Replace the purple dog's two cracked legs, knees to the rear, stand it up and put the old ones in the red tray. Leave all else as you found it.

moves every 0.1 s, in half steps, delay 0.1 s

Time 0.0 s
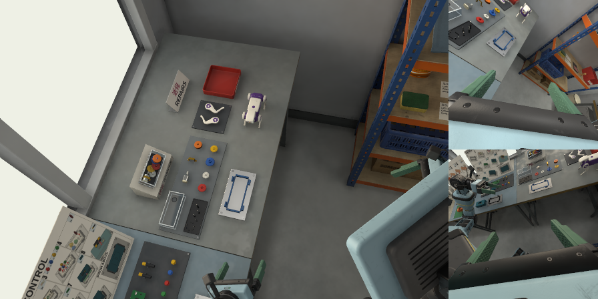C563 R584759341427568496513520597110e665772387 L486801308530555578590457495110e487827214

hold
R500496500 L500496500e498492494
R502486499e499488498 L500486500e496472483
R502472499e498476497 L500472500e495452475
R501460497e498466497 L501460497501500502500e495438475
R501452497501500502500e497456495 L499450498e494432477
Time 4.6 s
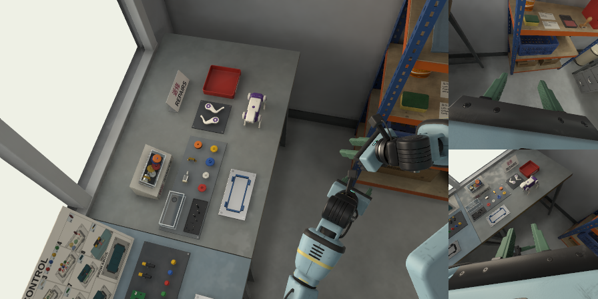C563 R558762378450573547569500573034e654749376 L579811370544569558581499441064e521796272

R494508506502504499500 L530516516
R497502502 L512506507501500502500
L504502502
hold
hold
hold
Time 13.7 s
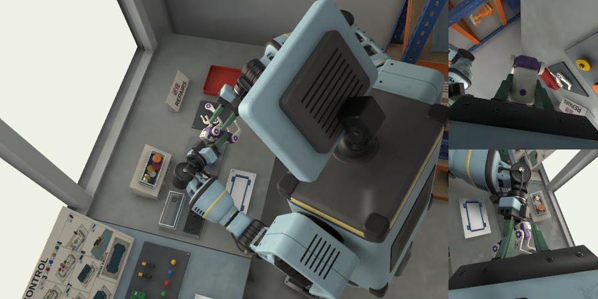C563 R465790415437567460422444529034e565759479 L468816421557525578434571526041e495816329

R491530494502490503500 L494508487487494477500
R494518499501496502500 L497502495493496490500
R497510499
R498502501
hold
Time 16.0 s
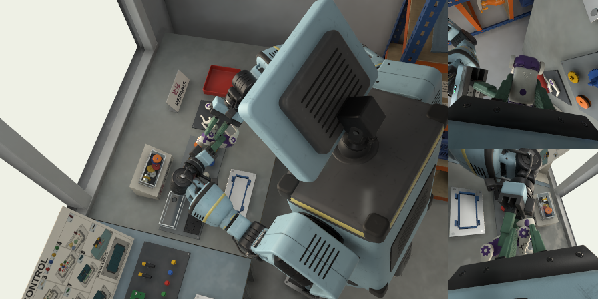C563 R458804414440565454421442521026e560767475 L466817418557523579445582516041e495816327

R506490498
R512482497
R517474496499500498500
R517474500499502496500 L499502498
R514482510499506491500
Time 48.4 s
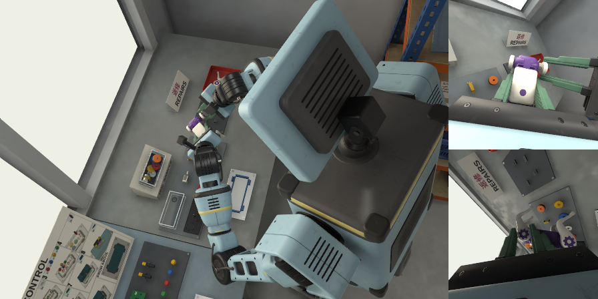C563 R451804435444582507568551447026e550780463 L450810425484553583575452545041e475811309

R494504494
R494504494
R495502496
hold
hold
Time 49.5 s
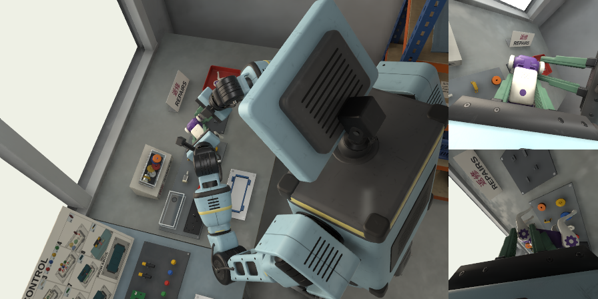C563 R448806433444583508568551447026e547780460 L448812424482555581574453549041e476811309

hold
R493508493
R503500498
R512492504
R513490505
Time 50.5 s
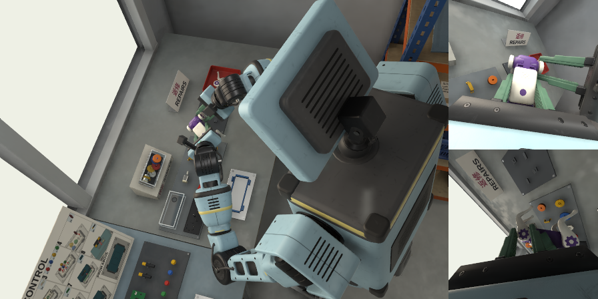C563 R450804434443582508567551446026e549780462 L450810425484553583575452545041e475811309

hold
R501500502500500500510
R501500502500500500508
hold
L500500500
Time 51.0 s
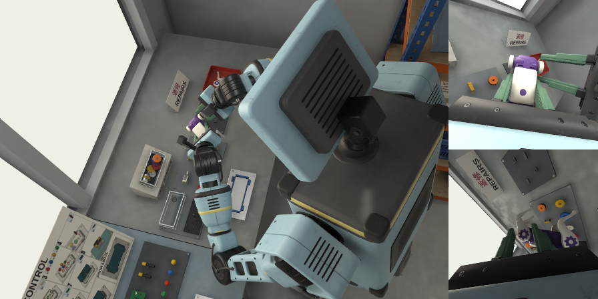C563 R450804434443582507567551447034e550780462 L450810425484553583575452545041e475811309

R503498501
R507494503 L503498501
R514486507e510488515 L504498502502500499500
R522472514503496501500
R523458520506490501500 L507500503500502500500
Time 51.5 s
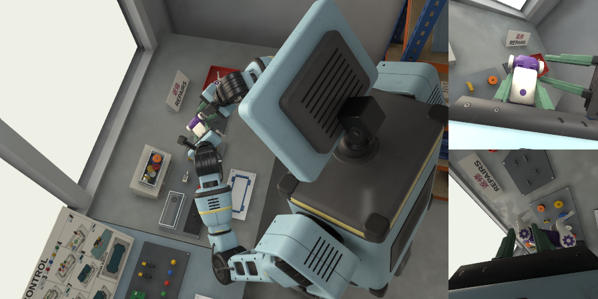C563 R453801436443582507568552448034e552778465 L450810425484553583575451545041e476811309

R514442524511482502500 L523504509498510504500
R502430528518474505500 L542508520494520506500
R489424527526464506500 L569514538491532511500
R484424526532458508500 L595520554487544516500
R481426522536454507500 L613526571482554524500
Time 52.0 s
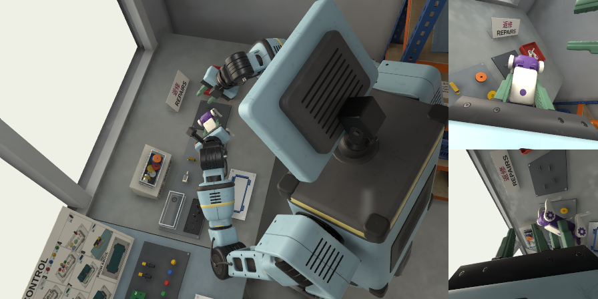C563 R453783443438578507575562478034e553768471 L465813433499557582587461529041e474809315

R485430520541452506500 L617530583480560531500
R487438516542452505500 L609534590479562536500
R492444513542452505500 L598538591478560539500
R496452508544452504500 L577542578480550535500
R501460504546452503500 L554544562485538527500
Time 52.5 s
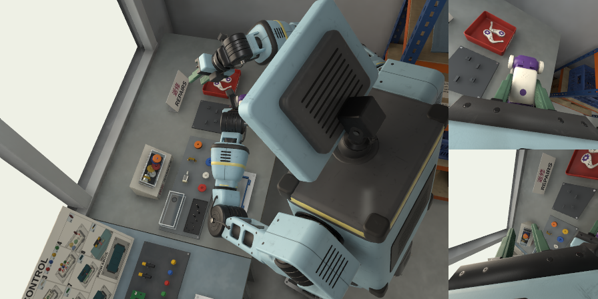C563 R450767447431572507569562537034e553756475 L493823455518575564598492482041e475796344

R503468501546454500500e508464512 L531544539491522518500
R505476497545458499500e508466509 L515540522495512511500
R507484496538466499500e507476507 L504536507
R505490497526474499500 L500526500
R503498498515486497500 L501520497
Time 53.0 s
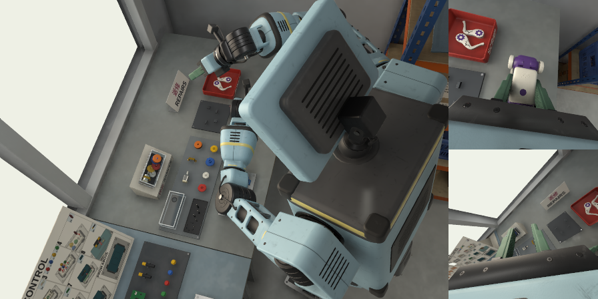C563 R452761446429570509551542575034e555749476 L497833461518579558596500470041e480792352

R502496499507494500500 L498508501
hold
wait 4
L500500500500500500500
hold
hold
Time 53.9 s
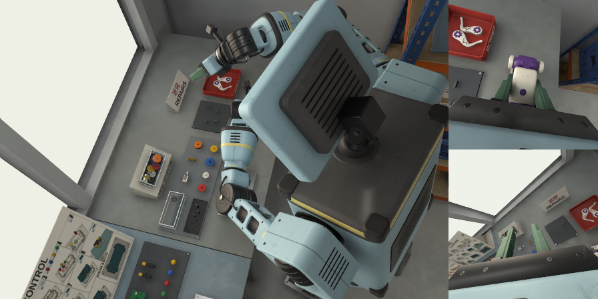C563 R452761446429570509547538579034e555749477 L498834461518580558596499470041e481793352

hold
L500500500500500500523
hold
hold
hold
L498496497
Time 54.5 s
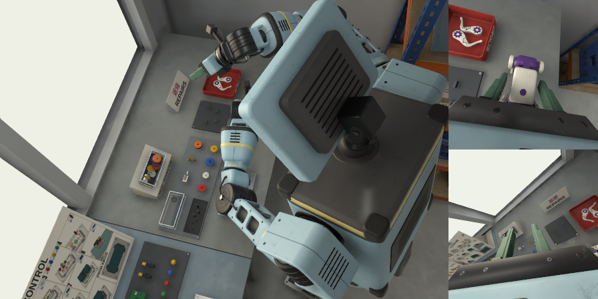C563 R452761446429570509547538579034e555749477 L498834461518580558596499470064e481793352

L497488488
L493472476
L489452462
L485436452
L485430450
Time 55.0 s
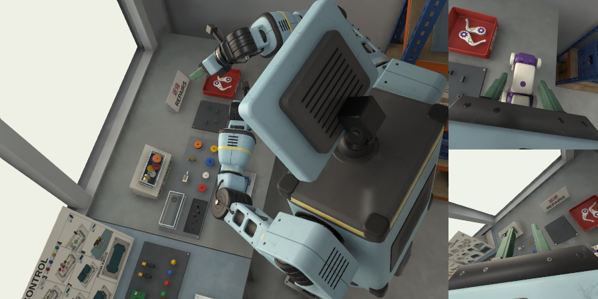C563 R452761446429570509547538579034e555749477 L496826455518579558596500471064e474793345

L486434454
L488450465
L493468478
L498486489
hold
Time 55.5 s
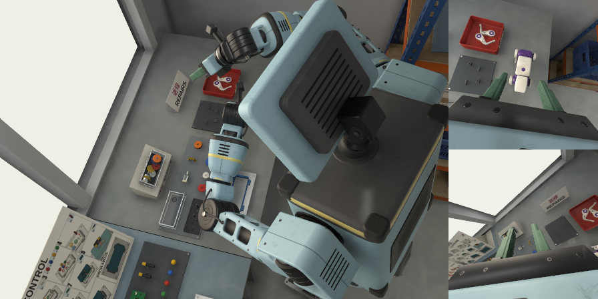C563 R452761446429570509547538579034e555749477 L493813445518579558596500471064e467791340

L500500500
hold
hold
hold
hold
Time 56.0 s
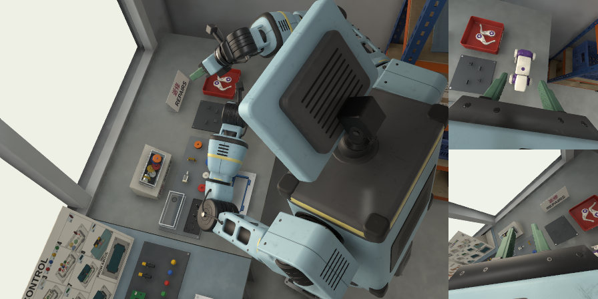C563 R452761446429570509547538579034e555749477 L493813445518580558596500470064e467791340

hold
hold
hold
hold
hold
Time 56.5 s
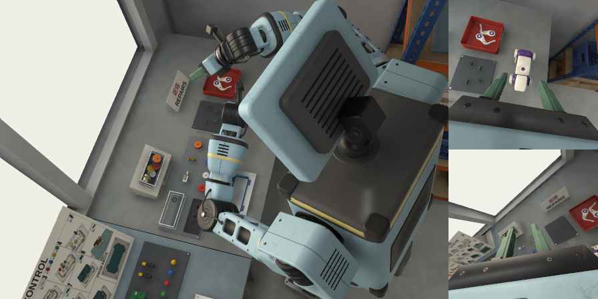C563 R452761446429570509547538579034e555749477 L493813445518580558596500470064e467791340

done
